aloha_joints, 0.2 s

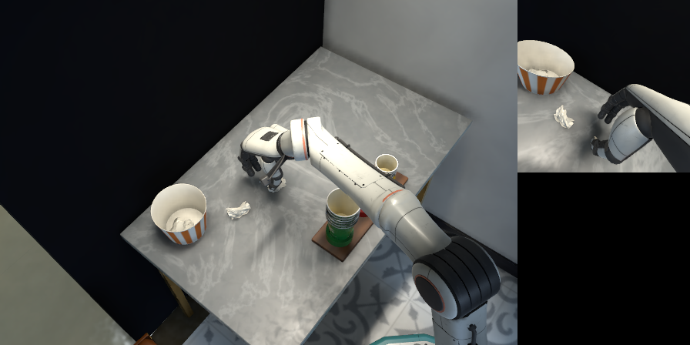R joints 18 16 92 3 42 -32, 708 -157 82, 1 1 -100, 100 -10 1, 49, tips 21 31 177, 33 102 178, 9 102 178, -14 57 94, -30 56 85. Torso joints 179. Base. Camera 179 341 1152, 42 -38 -82, -74 -66 -7
[0.316, 0.277, 1.606, 0.049, 0.732, -0.553, 0.36, 0.021, 0.031, 0.177, 0.033, 0.102, 0.178, 0.009, 0.102, 0.178, -0.014, 0.057, 0.094, -0.030, 0.056, 0.085, 0.179, 0.000, 0.000, 0.000]

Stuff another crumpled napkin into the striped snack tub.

[0.367, 0.285, 1.655, 0.114, 0.671, -0.615, 0.36, 0.021, 0.031, 0.177, 0.033, 0.101, 0.178, 0.009, 0.102, 0.178, -0.014, 0.057, 0.093, -0.030, 0.056, 0.085, 0.179, 0.000, 0.000, 0.000]
